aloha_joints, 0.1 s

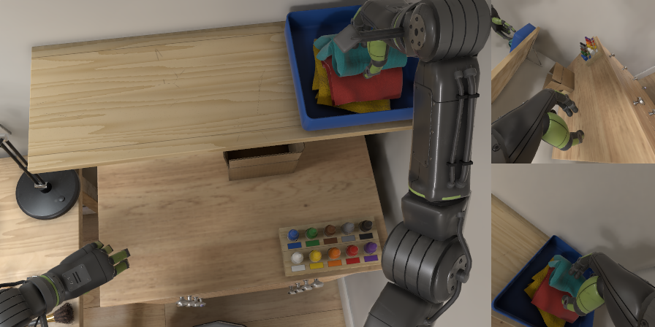R joints 108 37 -52 41 57 -98 2, 611 -417 459, -4 0 -100, 100 -9 -4, 41, tips 15 19 124, 24 75 125, 6 75 126, -10 41 65, -22 39 59. L joints 71 58 -77 126 73 -46 -12, 420 96 157, 29 -8 -95, -22 96 -15, 35, tips 15 -22 125, 24 -72 125, 6 -72 125, -10 -40 66, -21 -39 59. Torso joints 469. Base. Camera 284 -144 1044, 31 -8 -95, -22 -98 1
[1.231, 1.006, -1.338, 2.197, 1.272, -0.801, -0.206, 0.37, 0.015, -0.022, 0.125, 0.024, -0.072, 0.125, 0.006, -0.072, 0.125, -0.010, -0.040, 0.066, -0.021, -0.039, 0.059, 1.889, 0.639, -0.903, 0.718, 0.991, -1.704, 0.029, 0.43, 0.015, 0.019, 0.124, 0.024, 0.075, 0.125, 0.006, 0.075, 0.126, -0.010, 0.041, 0.065, -0.022, 0.039, 0.059, 0.469, 0.000, 0.000, 0.000]

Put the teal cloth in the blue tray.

[1.229, 1.007, -1.339, 2.198, 1.270, -0.799, -0.206, 0.37, 0.015, -0.022, 0.124, 0.024, -0.071, 0.126, 0.007, -0.072, 0.125, -0.010, -0.040, 0.066, -0.021, -0.039, 0.059, 1.839, 0.683, -0.928, 0.807, 1.034, -1.687, 0.075, 0.43, 0.015, 0.019, 0.124, 0.024, 0.075, 0.126, 0.006, 0.075, 0.126, -0.010, 0.041, 0.066, -0.021, 0.039, 0.059, 0.470, 0.000, 0.000, 0.000]
